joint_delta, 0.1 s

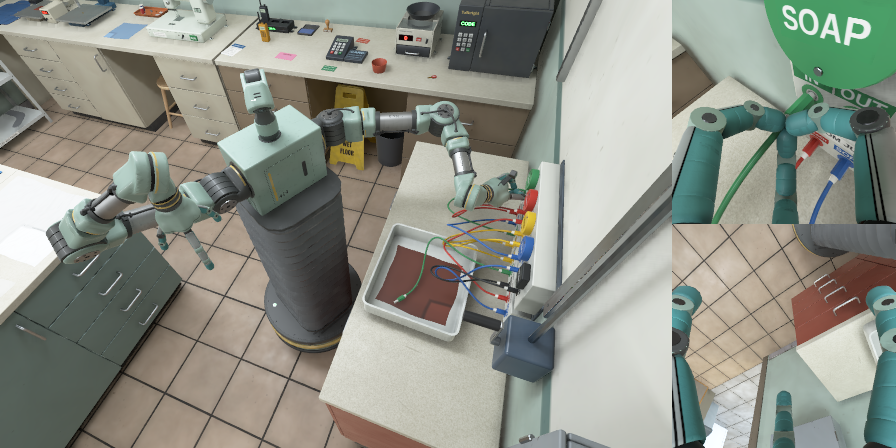R joints 162 69 -105 123 -110 163 116, 217 -345 442, 0 0 -100, 57 82 0, 142, tips 0 -82 147, 71 41 147, -71 41 147. L joints 95 54 -112 92 78 -130 -88, 557 574 210, 22 90 -38, 95 -10 29, 3, tips 0 11 130, 9 -2 134, -9 -2 133. Torso joints 437. Base. Camera 852 -349 1132, -51 33 -79, 63 77 -8

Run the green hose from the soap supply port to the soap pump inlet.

R499500501500501499501500 L498503500501479516490497t500497499i487505491m513504492 B500500500
